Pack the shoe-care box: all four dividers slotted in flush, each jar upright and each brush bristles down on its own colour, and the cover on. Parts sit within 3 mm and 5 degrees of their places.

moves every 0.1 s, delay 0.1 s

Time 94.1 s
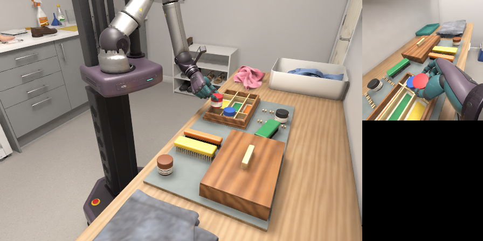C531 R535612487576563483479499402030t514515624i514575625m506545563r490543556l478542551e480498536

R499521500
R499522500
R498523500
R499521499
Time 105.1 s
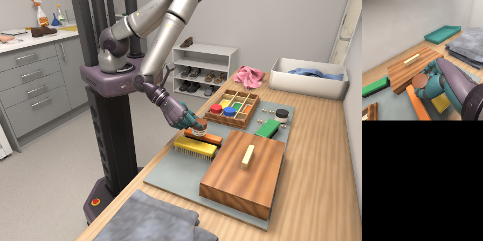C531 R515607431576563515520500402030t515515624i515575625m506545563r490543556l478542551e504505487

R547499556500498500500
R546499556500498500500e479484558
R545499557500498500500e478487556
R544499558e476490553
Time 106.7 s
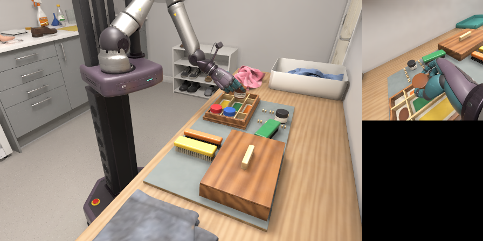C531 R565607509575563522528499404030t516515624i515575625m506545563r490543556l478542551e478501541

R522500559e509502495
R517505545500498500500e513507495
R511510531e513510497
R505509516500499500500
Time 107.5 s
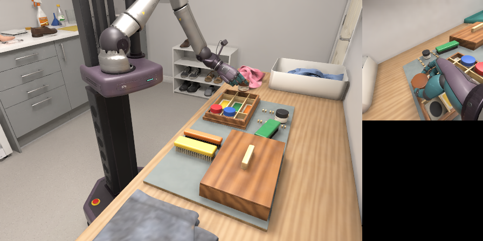C531 R573610530574563524531500405030t516515624i515575625m506545563r490543556l478542551e482503540

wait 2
R499499500
R499501500
R499508500
R499515499499501500500
R499520499
R499521499
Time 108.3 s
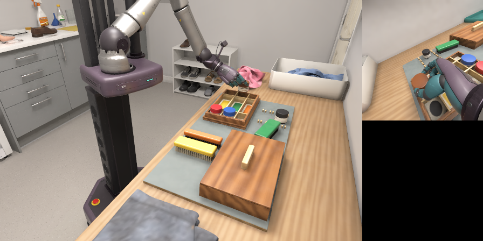C531 R573613530574563523530500405030t516515624i515575625m506545563r490543556l478542551e484506541

R499522499
R499523499
R498521499
R499516499
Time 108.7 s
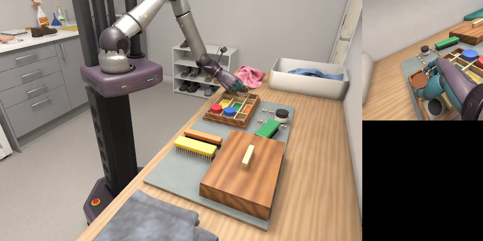C531 R573621530574563523530499405030t516515624i515575625m506545563r490543556l478542551e487512543

R499510499
hold
Rt501519497
hold
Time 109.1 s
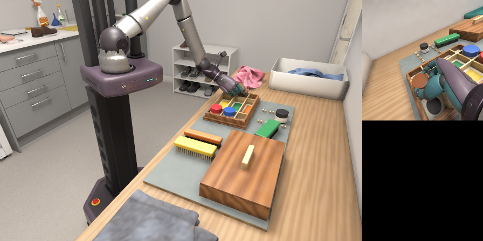C531 R573624530574563523530499405030t516515624i515575625m506545563r490543556l478542551e488514544

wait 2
R499500500t500514498i501486498
Rt500505500i500495500
Rt500499500i500501500
Rt500497500i500503500
Rt500495500i500505500
Rt499494500i500508500m500499505r500498504l501498502
Rt499497500i500506500m500498507l500499503
Ri500503500m500498507r500498507l501498506
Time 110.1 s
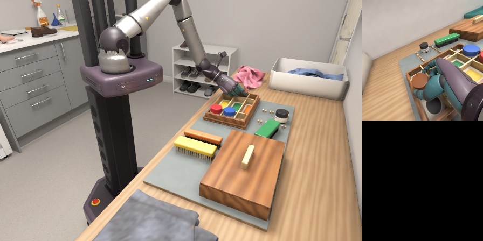C531 R573624530574563523530499405039t516509624i515583626m506544565r490542558l478541552e488514544

Rm500500506r500500504l500500504
Rm500500505r500500502l500500502
Rr500500502l500500502
hold
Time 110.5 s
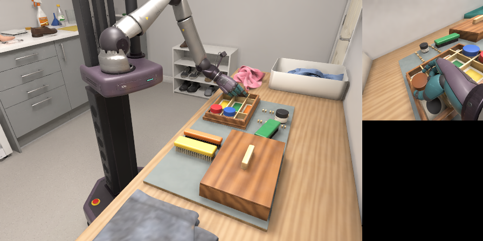C531 R573624530574563523530499405040t515509624i515584626m506543573r490541562l478540557e488514544

Rr500500502
Rr500500502l501500501
hold
Rl501500501
Rr500499501
R499499499
R499499498
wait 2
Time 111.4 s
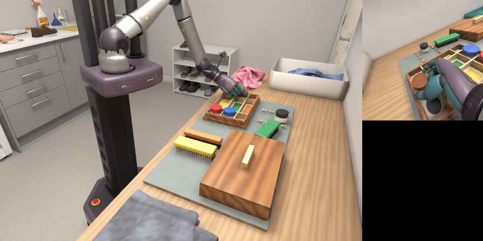C531 R573624529574563523530499405040t515509624i515584626m506543574r490540566l479540559e488514544

hold
hold
R500488499e495492500
R501478497
R505475490500501500500
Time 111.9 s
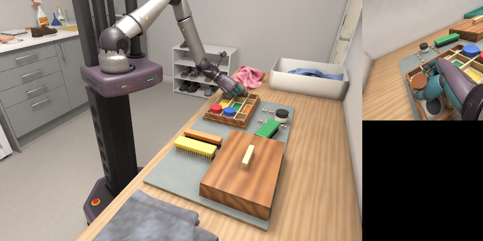C531 R573623529574563523530499405040t515509624i515584626m506543574r490540566l479540559e487512543

R511479481
R520488467500503500500
R528493456500503500500
R533497448500504500500e522508480
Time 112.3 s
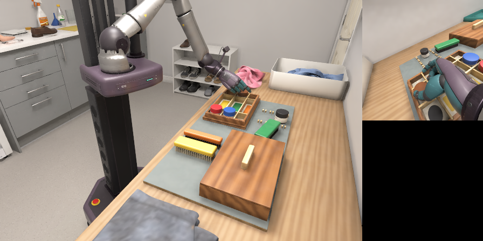C531 R577617523574563521528499404040t515509624i515584626m506543574r490540566l479540559e489509538

R536498444501504500500e523510479
R536499443501505500500
R536499442500505500500t500497500i500503500
R536499442500505500500
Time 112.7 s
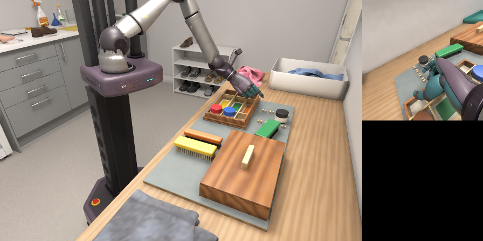C531 R589616505575563518524500403040t515509624i515584626m506543574r490540566l479540559e496512531

R535499443500504500500
R534499446501504499500e522516475
R530500450500504499500
R523504462
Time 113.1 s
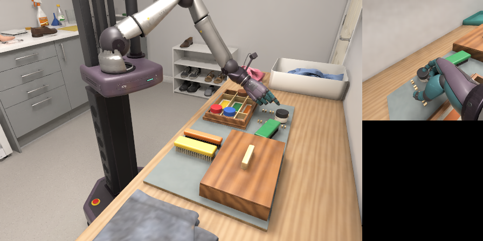C531 R600617488576563515519500402044t515506624i515587626m506543574r490540566l479540559e504517523

R514509475500502500500
R507509487
hold
hold
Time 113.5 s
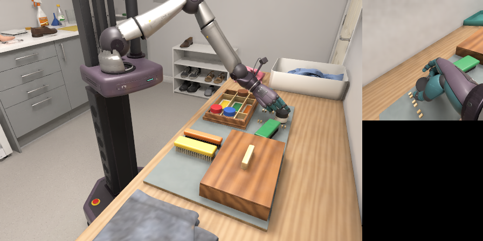C531 R606619479577563513517500401044t515506624i515587626m506543574r490540566l479540559e507521520

hold
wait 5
R498498500
hold
hold
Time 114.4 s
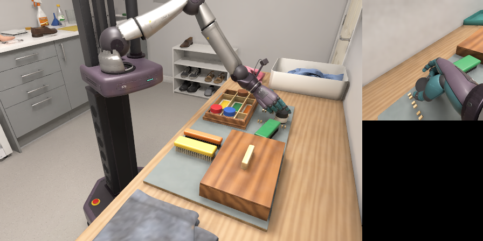C531 R606619479577563513517500401044t515506624i515587626m506543574r490540566l479540559e507521519

hold
R498507501
R497515501
R497519501
R497516500
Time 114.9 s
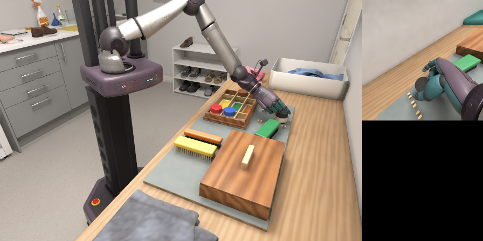C531 R605622479577563513517500401044t515506624i515587626m506543574r490540566l479540559e508524519

R498510500
hold
hold
Rt500505500i500496500
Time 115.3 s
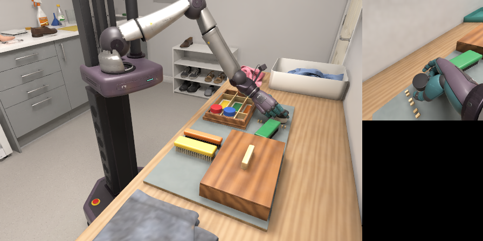C531 R605626479577563513517500401044t515506624i515587626m506543574r490540566l479540559e509526519

hold
Ri500496500
Rt500504500i500496500
Rt500504500i500495500
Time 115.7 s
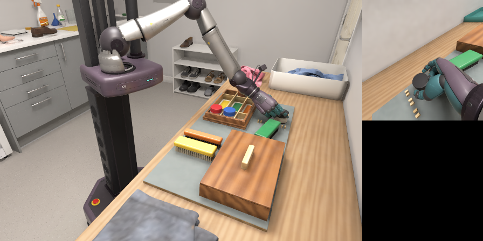C531 R605626479577563513517500401036t515511624i515582626m506543574r490540566l479540559e509526519

Ri500495500
Rt500503500i500495500
Rt500503500i500495500
Rt500499500i500500499
Rt501505499i501494499r500500499
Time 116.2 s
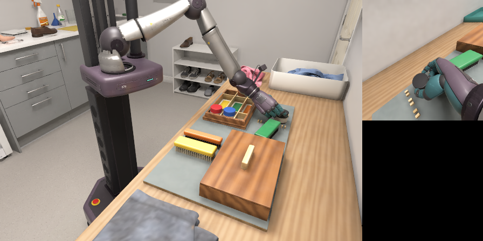C531 R605626479577563513517500401031t515514624i515578626m506543574r490540566l479540559e509526519

Rt501512498i501487498m500500497r500500497l500500497
Rt501518497i502482497
Rm500500497r500500497
Rt501518497i502482497m500500497r500500497l501501498
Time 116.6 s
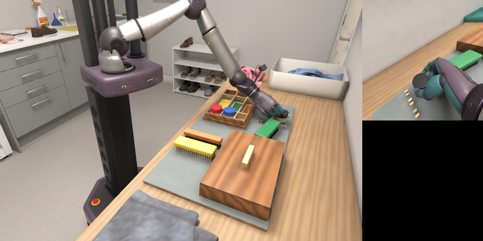C531 R605626479577563513517500401029t515516624i515576625m506543571r490540563l479540557e509526519

Rm500500497l501501498
R498498500m500500497r500500497l501501498
R498493500m500500497r500500497l500500498
R499486500
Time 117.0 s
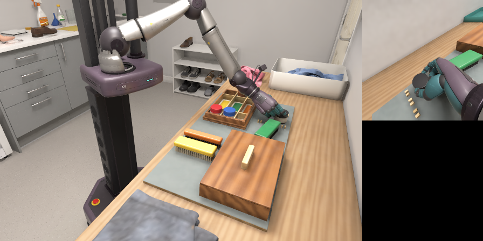C531 R605626479577563513517500401029t514516624i515576625m506543567r490540560l479541554e509525519

R499480500m500500497r500501497l500500498
R499478500
R498483500
Rt502518497m500501498r500501499l500501499
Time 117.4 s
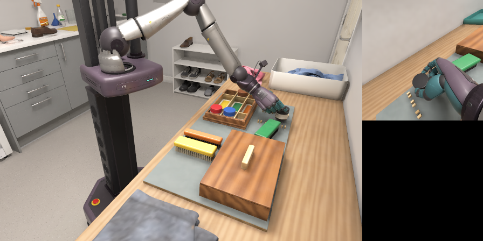C531 R605620479577563513517500401029t514516624i515576625m506543565r490541557l479541552e507521519

R498495500
hold
Rm500501499r500501499
hold
hold
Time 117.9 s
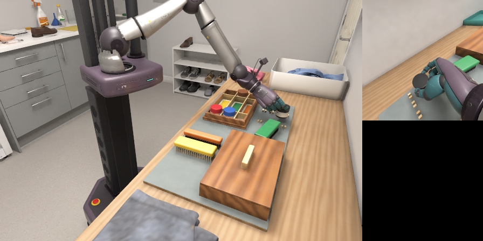C531 R605619479577563513517500401030t514516624i515576625m506545562r490542556l478542551e507520519

R497486502
R495474504e489483507
R489466513500501500500
R481467522
R471476534500502500500
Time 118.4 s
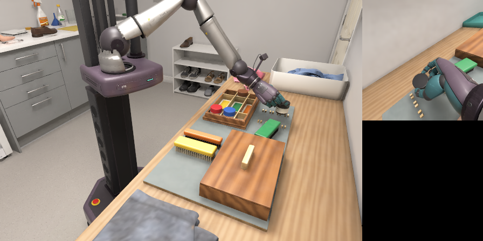C531 R603612481577563513516500401030t514516624i515576625m506545562r490542556l478542551e502514522

R463486543500503500500
R458494550500503500500
R456497553500503500500t503518497r499501500e473486527
R456499554500503500500e473488526
